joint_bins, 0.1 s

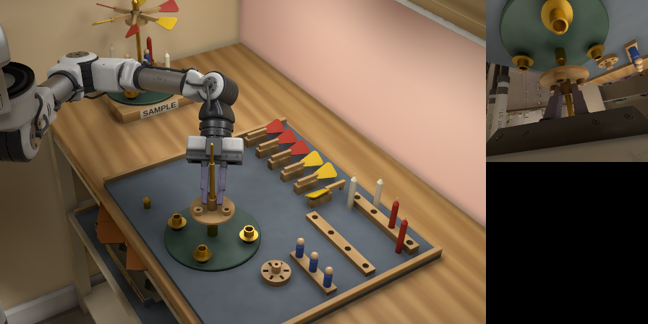R joints -55 77 85 120 -122 -76 -118, 565 -172 113, -42 -61 -67, 82 -57 1, 19. Torso joints 662. Base. Camera 69 -1061 973, 43 67 -60, 85 -52 2

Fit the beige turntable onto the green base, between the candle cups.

127 126 131 128 131 129 130 0 128 128 128 128
